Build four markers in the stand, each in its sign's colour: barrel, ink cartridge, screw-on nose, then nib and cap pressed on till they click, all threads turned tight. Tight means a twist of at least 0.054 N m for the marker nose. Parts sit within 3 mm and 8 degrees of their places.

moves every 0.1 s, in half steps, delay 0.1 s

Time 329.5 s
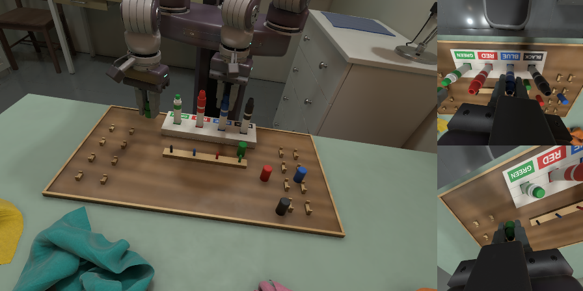C541 R465594378501600500596499473021e464476415 L514588388500600500597500477022e532471420

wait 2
L501498502500502500510
L501498502500500500500
L501498502500470500500
L501498502500436500500
L501498502500410500500
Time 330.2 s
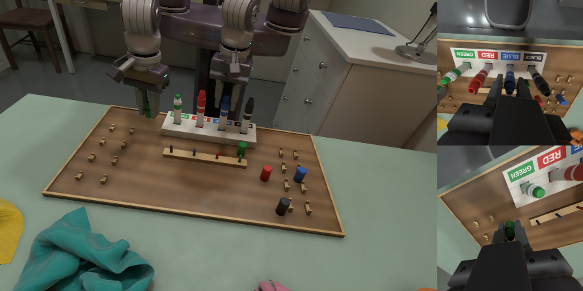C541 R465594378501600500596499473021e464476415 L514588388500600500599500486032e532471420

L500498503500394500500
L500500503500388500500
L501500502500392500500
L501498502500410500500
L501498502500432500484
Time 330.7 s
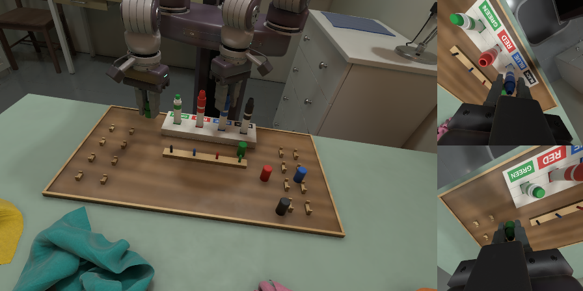C541 R465594378501600500596499473021e464476415 L514589388500600500568500573032e532471420

L500498503500460500500
L500498503500488500500
L501498502500524500500
L501498502500556500500
L500500503500578500500
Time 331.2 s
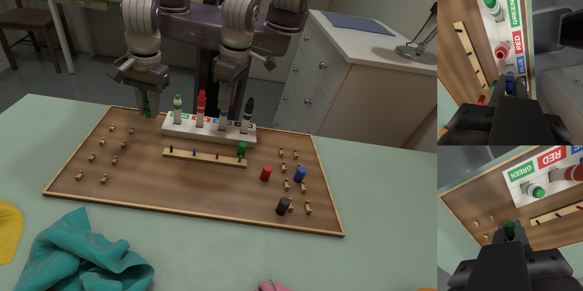C541 R465594378501600500596499473021e464476415 L514588388500600500547499588022e532471420

L500500503500590500490
L501500502500594500500
L501500502500594500500
L501498502500582500500
L501498502500566500500
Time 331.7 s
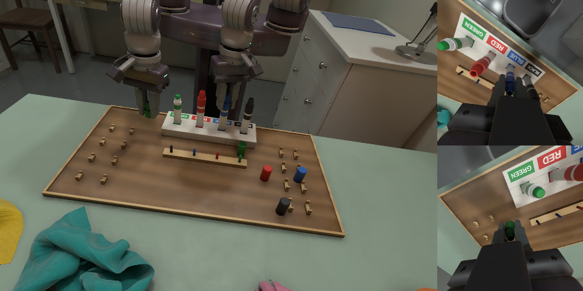C541 R465594378501600500596499473021e464476415 L514589388500600500597499526022e532471420

L501498502500552500500
L501498502500540500500
L501498502500528500500
L501498502500518500500
L501498502498510501500
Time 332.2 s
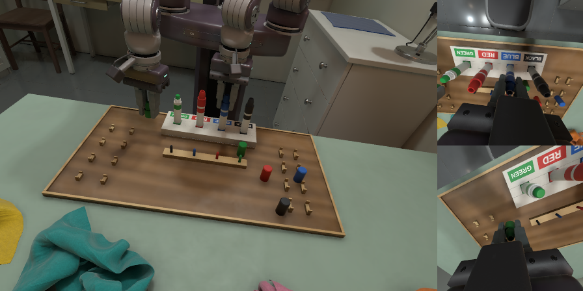C541 R465594378501600500596499473021e464476415 L514588388501600501598500481022e532471420

hold
hold
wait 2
L500498503500502500510
L500498503500500500500
L501498502500470500500
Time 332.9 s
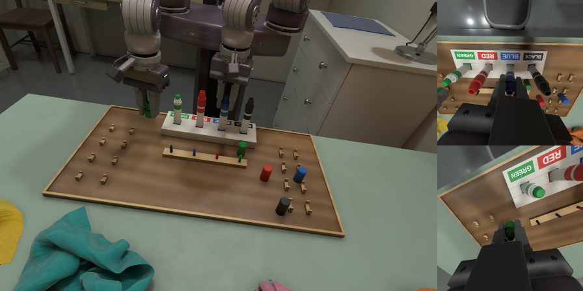C541 R465594378501600500596499473021e464476415 L514588388500600500597500476022e532471420

L501498502500436500500
L501498502500410500500
L501498502500394500500
L501498502500388500500
L500498503500390500500
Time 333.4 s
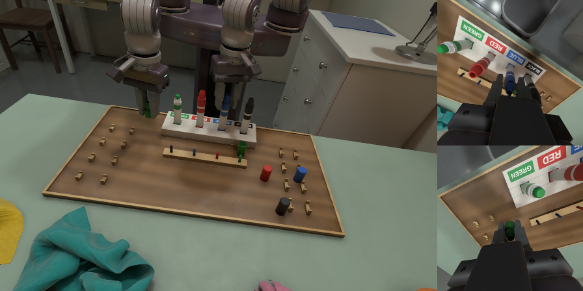C541 R465594378501600500596499473021e464476415 L514588388500600500592500539032e532471420

L500500503500408500500
L501500502500432500484
L501498502500462500500
L501498502500490500500
L501498502500524500500
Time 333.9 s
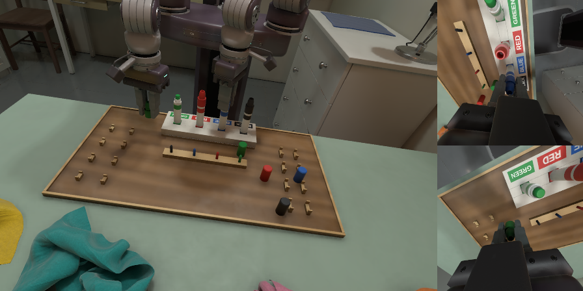C541 R465594378501600500596499473021e464476415 L514588388500600500541500591022e532471420

L501498502500554500500
L500498503500576500490
L500498503500590500500
L501500502500596500500
L501500502500594500500
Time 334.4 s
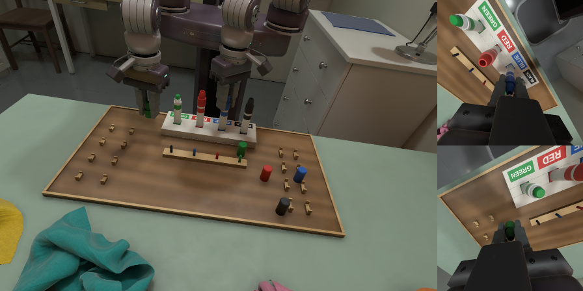C541 R465594378501600500596499473021e464476415 L514588388500600500581500558022e532471420

L501500502500582500500
L501500502500568500500
L501498502500552500500
L501498502500538500500
L501498502500528500500
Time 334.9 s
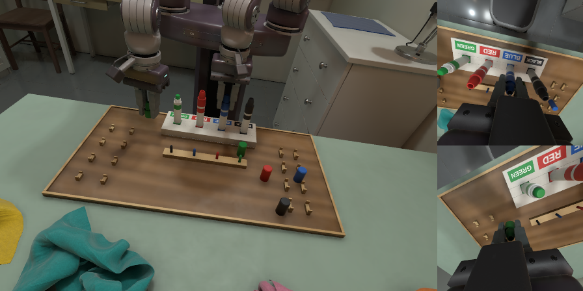C541 R465594378501600500596499473021e464476415 L514588388500600500600500492022e532471420

L500498503500520500500
hold
hold
L501498502
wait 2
L501498502498506501500
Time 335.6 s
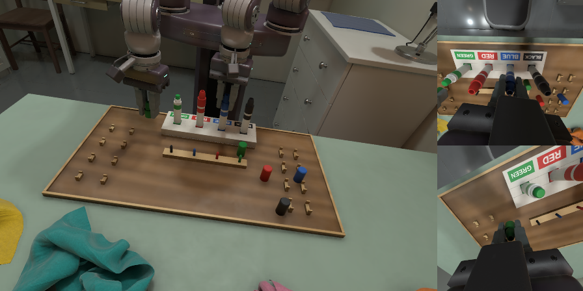C541 R465594378501600500596499473021e464476415 L514588388500600500597500477022e532471420

L501498502498510501500
L501498502500510500500
L501498502500510500500
L501498502500508500500
L500498503500506500500
